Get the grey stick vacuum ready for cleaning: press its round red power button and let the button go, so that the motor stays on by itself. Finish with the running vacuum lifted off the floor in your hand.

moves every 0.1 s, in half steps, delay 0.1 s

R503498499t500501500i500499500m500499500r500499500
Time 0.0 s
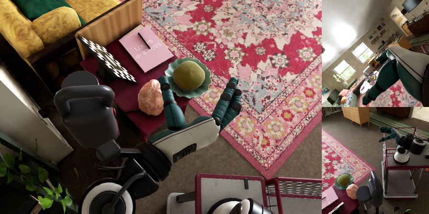C565 R522591306513511598598484488096t515488623i521606624m504606625r487607622e504616167

R501504503497498501500t500512501i500488501m500488500r500488500
R498512511491496499500t500511501i500487501
R496530523481494501500t500515501i500487501m500488500r500489500
R490550536469488501500t500512500i500490500m500488500r500489500
R486572547460482502500t500506500i500497500m500498500r500493500
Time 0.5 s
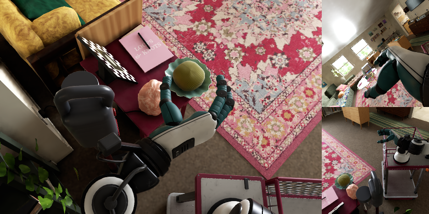C565 R520598310509524597598483495071t515504625i521589626m504591625r488592622e507609169

R481588556451478501500t501518500i500490500m500495500r500493500
R478598561443476502500t500506500i500498500m500498500r500497500e550370569
R476602560442472503500t501516499i500491500m500493500e556362591
R477606559441468505500t499493500i500502500m500497500
R477608556440466507500m500499500
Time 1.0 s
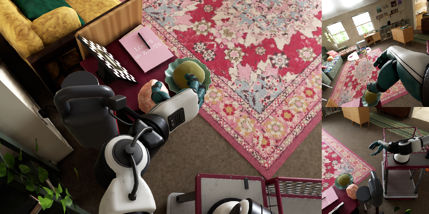C565 R514623323491562578597488521049t516519624i521581626m504585625r488585622e516584182

R475604550441464510500
R477600544443462515500
R479592536447458520500
R482580527452458523500
R481570517454460527500
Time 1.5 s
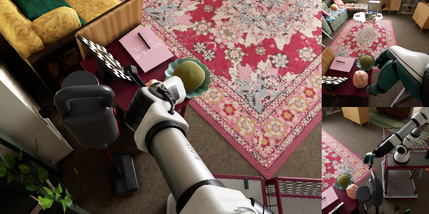C565 R506650333462587531583517552061t514509625i521585626m504585625r488585622e536555221

R480558511460460530500
R479546504467464529500
R479536500474470529500
R485522498482478522500
R490510497489486515500
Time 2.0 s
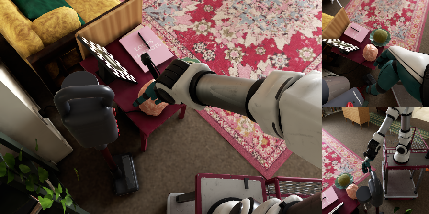C565 R499664333438577488554554564061t514509625i521585626m504585625r488585622e566549264

R496502495495492509500
hold
R504496498499500502500
R501496498
hold
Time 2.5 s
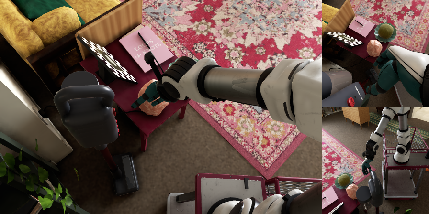C565 R498665333435574483550558564061t514509625i521585626m504585625r488585622e569550267

hold
R492506493
R479514488
R472516488
R474512489
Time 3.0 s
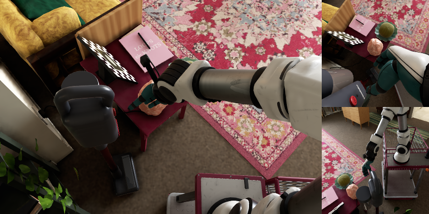C565 R495667331435574483550558564061t514509625i521585626m504585625r488585622e568550269

R476506490
R478498490
R478496490
R477496491
R477496491
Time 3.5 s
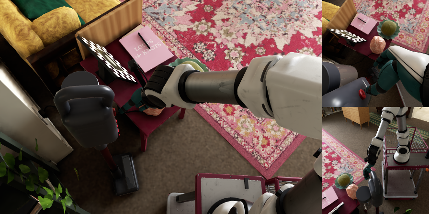C565 R488669329435574484550558564061t514509625i521585626m504585625r488585622e565551273

R482496492
R496496495t501499500
R515496502
R537488508501498498500e519496488
R549476512504498498500e522492471
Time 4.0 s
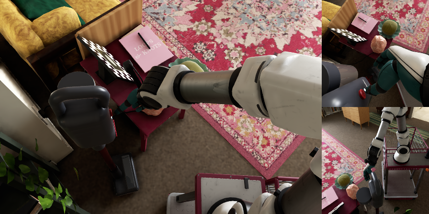C565 R487668329435574483550558564061t515509625i521585626m504585625r488585622e564551273

R544450512512492488500
R526426506518484478500
R512422503516478477500
R505428503512478484500
R499432502507476492500
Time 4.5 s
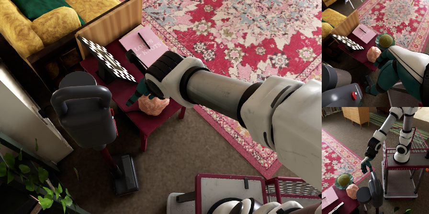C565 R495655332448584485549544576061t515509625i521585626m504585625r488585622e559548254

R496432500504474498500
R495434497503472502500
R493436496504470505500
R486436492506466510500
R481438489507466516500
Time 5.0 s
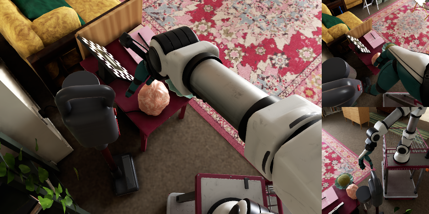C565 R492637332452584475525540588061t515509625i521585626m504585625r488585622e554549239

R469440482508464521500
R457442479509462524500
R446452478510462527500
R441460475511462529500
R442474476510468527500
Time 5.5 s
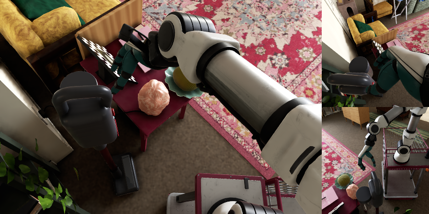C565 R480623326445576465486533593061t515509625i521585626m504585625r488585622e558548237

R450486478507476520500
R463492481504482516500
R478496487503488511500
R491498492
hold
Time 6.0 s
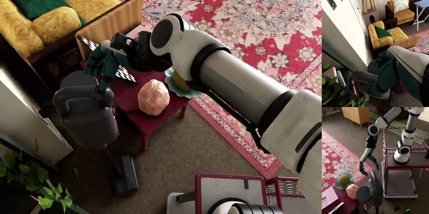C565 R471622323442571460469526591061t515509625i521585626m504585625r488585622e559548241

hold
hold
hold
hold
R503494495
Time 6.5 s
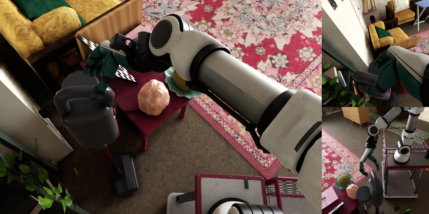C565 R471622322442571460469526591061t515509625i521585626m504585625r488585622e559548241

R505492496
hold
hold
hold
R495508493t500504500i500496500m500495500r500495500
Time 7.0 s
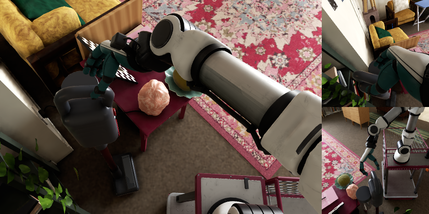C565 R471621322442571460469527591061t515509625i521585626m504585625r488585622e559548240

R488518488
R482526483500498500500m500495500r500495500
R479530481t500504500i500495500m500495500r500495500
R479528481i500495500m500495500r500495500
R482522483t500504500i500495500m500495500r500495500
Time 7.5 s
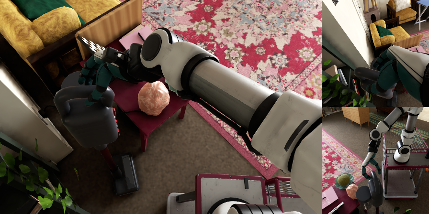C565 R466628319443571459468527591050t515513625i521579626m504578625r488578622e559548243

R489512487t500504500i500494500m500495500r500495500
R495506493t500504500i500494500m500495500r500495500
Rt500505500i500494500m500495500r500495500
Rt500505500i500493500m500495500r500495500
Rt500505500i500493500m500495500r500495500
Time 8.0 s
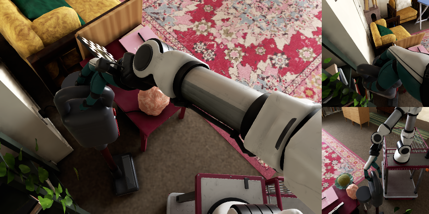C565 R464630317442571459468527591034t515520625i521569626m504570625r488570622e559548245

Rt500505500i500493500m500495500r500495500
Rt500506500i500493500m500495500r500495500
Rt500506500i500498500m500495500r500494500
Rt500506500i500499499m500495500r500494500
Rt500506500i500499499m500495500r500494500
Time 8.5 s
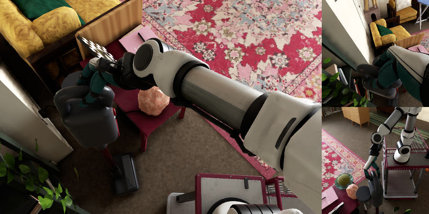C565 R464630317442571459468527591020t515528625i521564626m504562626r488561622e559548245

Rt500506500m500494500r500494500
Rt499506500m500494500r500494500
Rt499506500m500494500r500494500
Rt500501499m500494499r500495500
Rt501509497i500494498m500498498r500499500
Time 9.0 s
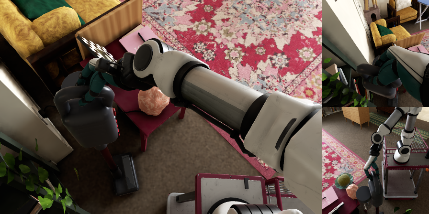C565 R464630317442571459468527591011t515534625i521565626m504553626r488553622e559548245

Rt503522491i499486496m500496497
Rt504534484i499480492m500493495
R503490499t505535483i499478492m501492496
R503482499t504530485i499477491
R503466499r500499499
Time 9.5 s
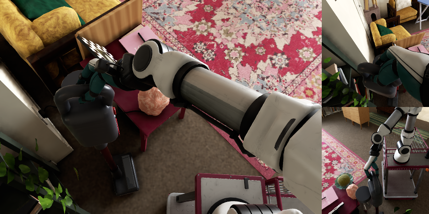C565 R464631317443571459468527591003t515540623i520564625m505552624r487554622e559548245

R503446499t505530484i500478491r500497498e496500472
R505426499r501495498e494502462
R508408502e494502462
R508404502e496502467
R506412501e496502475
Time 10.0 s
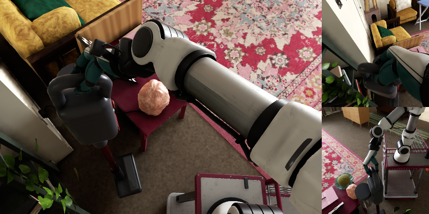C565 R464617317443571459468527591003t514541622i522564625m505553624r488553622e558548239

R505424499e497502482
R505434499e496502486
R506448501e498502492
R504462500e498500496
Re499500497
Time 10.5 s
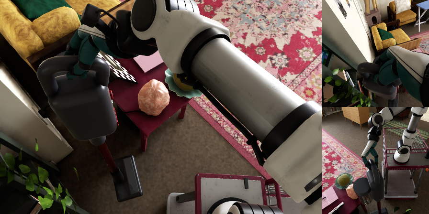C565 R464604317443571459469528591003t515541622i522565625m505553624r488553622e558549234

hold
R505486499
hold
hold
hold
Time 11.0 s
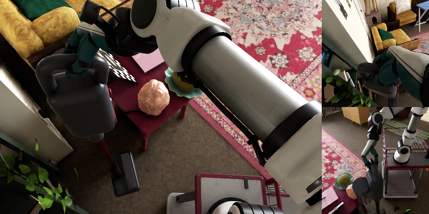C565 R464603317442571459468527591003t515541622i522564625m505553624r488553622e558549234

hold
R505486499502500501500
hold
hold
hold
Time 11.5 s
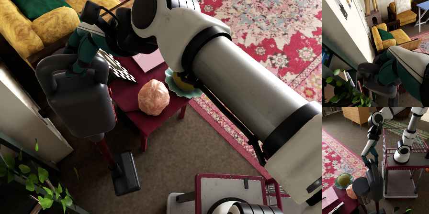C565 R464603317442570459468527591003t515541622i522564625m505553624r488553622e558549234

hold
hold
hold
hold
hold
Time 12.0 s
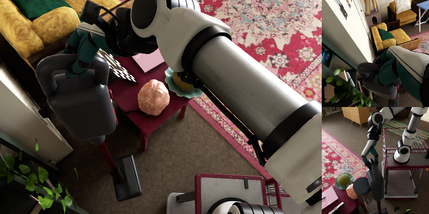C565 R464603317442570458468528591003t515541622i522565625m505553624r488553622e558549234

done
